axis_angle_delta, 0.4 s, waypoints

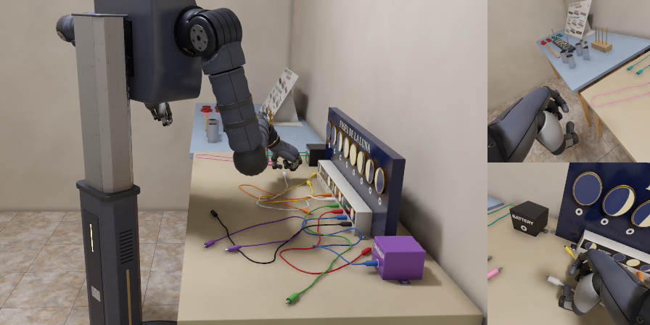R 516 -97 32, 24 24 -94, 72 -69 0, 10, tips 18 29 107, 17 65 108, 6 43 74, -10 40 66, -21 39 59. L 336 329 139, 22 -26 -94, -77 -64 0, 9, tips 17 -30 106, 18 -65 108, 6 -43 74, -10 -40 66, -21 -39 60. Base. Camera -742 -1139 558, 68 67 -30, 71 -70 2

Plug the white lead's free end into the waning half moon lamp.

right position: 1.6 1.7 -3.3; rotation: 0.26 0.12 -0.96 1.3; gripper: 1.0; thumb: 0.0 0.0 0.0; index: 0.0 0.1 0.0; middle: 0.0 0.0 0.0; ring: 0.0 0.0 0.0; little: 0.0 0.0 0.0
left position: 0.0 0.0 0.0; thumb: 0.0 0.0 0.0; index: 0.0 0.0 0.0; middle: 0.0 -0.1 0.0; ring: 0.0 0.0 0.0; little: 0.0 0.0 0.0
base: 0.0 0.0 0.0
